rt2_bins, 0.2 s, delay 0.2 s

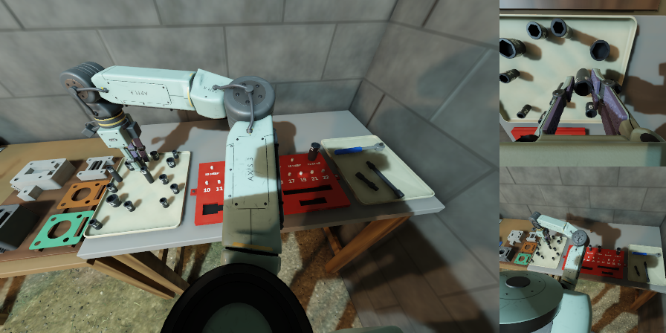R 688 273 55, 0 0 -100, 100 -2 0, 29. Base. Camera 235 -13 460, 68 -11 -73, -16 -99 0

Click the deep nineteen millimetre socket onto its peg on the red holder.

0 128 128 128 128 128 128 254 128 128 128
